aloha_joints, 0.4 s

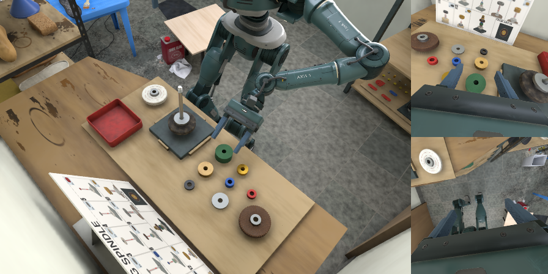R joints 122 51 -95 115 -64 99 -114, 368 -194 261, 0 0 -100, 0 -100 0, 110. L joints 69 74 -88 119 16 -48 -101, 542 328 92, 86 3 -51, 3 -100 -1, 72. Torso joints 389. Base. Camera 975 597 857, -44 -35 -83, -66 75 3
[1.210, 1.288, -1.537, 2.079, 0.271, -0.843, -1.758, 0.65, 2.123, 0.884, -1.662, 2.013, -1.109, 1.724, -1.992, 1.00, 0.389, 0.000, 0.000, 0.000]

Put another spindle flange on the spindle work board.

[1.251, 1.106, -1.557, 2.220, 0.247, -1.077, -1.717, 0.65, 2.123, 0.884, -1.662, 2.014, -1.109, 1.723, -1.992, 1.00, 0.390, 0.000, 0.000, 0.000]
